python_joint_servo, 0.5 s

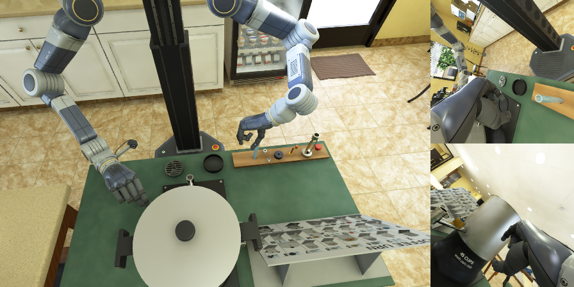R joints 62 45 -110 80 36 20 -1, 568 -81 185, 68 41 -61, 39 50 77, 30, tips 15 15 124, 15 78 125, 7 44 74, -10 40 66, -21 39 59. L joints 80 61 -95 91 104 -82 -122, 387 256 178, 32 -21 -93, 55 84 0, 15, tips 15 -26 125, 15 -68 125, 6 -43 74, -10 -40 66, -22 -39 60. Torso joints 649. Base. Camera 830 113 807, -59 4 -81, 10 100 -2
right.servo_j([1.077, 0.791, -1.922, 1.399, 0.622, 0.353, -0.013])
right.gripper.move(0.030)
right.move_thumb(0.015, 0.015, 0.124)
right.move_index(0.015, 0.078, 0.125)
right.move_middle(0.007, 0.044, 0.074)
right.move_ring(-0.010, 0.040, 0.066)
right.move_little(-0.021, 0.039, 0.059)
left.servo_j([1.398, 1.073, -1.664, 1.595, 1.808, -1.433, -2.121])
left.gripper.move(0.015)
left.move_thumb(0.015, -0.026, 0.125)
left.move_index(0.015, -0.068, 0.125)
left.move_middle(0.006, -0.043, 0.074)
left.move_ring(-0.010, -0.040, 0.066)
left.move_little(-0.022, -0.039, 0.060)
torso.move(0.649)
base.move(0.000, 0.000, 0.000)

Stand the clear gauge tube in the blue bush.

right.move_thumb(0.015, 0.016, 0.124)
right.move_index(0.015, 0.077, 0.125)
right.move_little(-0.021, 0.039, 0.058)
left.servo_j([1.476, 1.124, -1.703, 1.520, 1.834, -1.607, -2.382])
left.move_thumb(0.015, -0.026, 0.124)
left.move_little(-0.021, -0.039, 0.060)
